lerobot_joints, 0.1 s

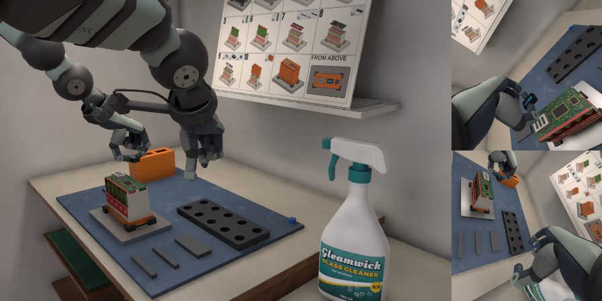R joints 154 48 37 116 37 -21 -58, 477 -193 179, -1 0 -100, 76 65 0, 31, tips 12 9 91, 13 69 92, 6 36 62, -8 34 56. L joints 143 11 55 119 60 0 20, 475 73 134, 1 0 -100, -99 -17 -1, 6, tips 15 -26 90, 15 -50 92, 5 -38 53, -8 -35 48. Torso joints 710. Base. Camera 192 -672 378, 55 79 -28, 81 -58 -2
{"right_j1.pos": 154.1, "right_j2.pos": 47.8, "right_j3.pos": 37.4, "right_j4.pos": 115.5, "right_j5.pos": 36.7, "right_j6.pos": -20.5, "right_j7.pos": -58.5, "right_grip.pos": 38, "right_thumb_x.pos": 12.3, "right_thumb_y.pos": 9.4, "right_thumb_z.pos": 91.2, "right_index_x.pos": 12.8, "right_index_y.pos": 68.9, "right_index_z.pos": 91.7, "right_middle_x.pos": 5.6, "right_middle_y.pos": 36.3, "right_middle_z.pos": 61.9, "right_ring_x.pos": -8.2, "right_ring_y.pos": 34.0, "right_ring_z.pos": 55.6, "left_j1.pos": 143.0, "left_j2.pos": 10.8, "left_j3.pos": 54.8, "left_j4.pos": 118.7, "left_j5.pos": 60.3, "left_j6.pos": -0.2, "left_j7.pos": 20.5, "left_grip.pos": 7, "left_thumb_x.pos": 14.6, "left_thumb_y.pos": -25.9, "left_thumb_z.pos": 89.8, "left_index_x.pos": 15.0, "left_index_y.pos": -50.4, "left_index_z.pos": 91.7, "left_middle_x.pos": 5.4, "left_middle_y.pos": -37.6, "left_middle_z.pos": 52.7, "left_ring_x.pos": -8.0, "left_ring_y.pos": -34.7, "left_ring_z.pos": 48.1, "t1.pos": 709.9, "forward.pos": 0.0, "left.pos": 0.0, "turn_left.pos": 0.0}

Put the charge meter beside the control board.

{"right_j1.pos": 154.0, "right_j2.pos": 47.7, "right_j3.pos": 37.5, "right_j4.pos": 115.3, "right_j5.pos": 36.6, "right_j6.pos": -20.5, "right_j7.pos": -58.5, "right_grip.pos": 38, "right_thumb_x.pos": 11.8, "right_thumb_y.pos": 9.6, "right_thumb_z.pos": 91.1, "right_index_x.pos": 12.9, "right_index_y.pos": 68.9, "right_index_z.pos": 91.6, "right_middle_x.pos": 5.7, "right_middle_y.pos": 36.3, "right_middle_z.pos": 61.3, "right_ring_x.pos": -8.1, "right_ring_y.pos": 34.0, "right_ring_z.pos": 55.7, "left_j1.pos": 143.2, "left_j2.pos": 8.3, "left_j3.pos": 57.4, "left_j4.pos": 121.3, "left_j5.pos": 59.8, "left_j6.pos": 0.3, "left_j7.pos": 23.3, "left_grip.pos": 0, "left_thumb_x.pos": 15.0, "left_thumb_y.pos": -32.1, "left_thumb_z.pos": 87.2, "left_index_x.pos": 16.1, "left_index_y.pos": -43.3, "left_index_z.pos": 88.1, "left_middle_x.pos": 5.4, "left_middle_y.pos": -37.1, "left_middle_z.pos": 53.3, "left_ring_x.pos": -9.0, "left_ring_y.pos": -35.5, "left_ring_z.pos": 47.2, "t1.pos": 709.8, "forward.pos": -0.1, "left.pos": 0.2, "turn_left.pos": 0.0}
